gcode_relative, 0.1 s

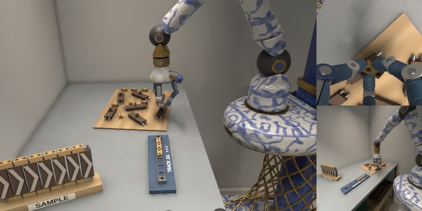R 431 -97 920, -5 4 -100, 100 -6 -5, 13, tips 0 -13 146, 13 7 146, -14 8 146. Base. Camera 678 843 1375, -21 -88 -43, -97 24 -1

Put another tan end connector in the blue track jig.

G91 G1 X7.4 Y24.8 Z0.2 A-0.7 B0.7 C-8.4 S0.1
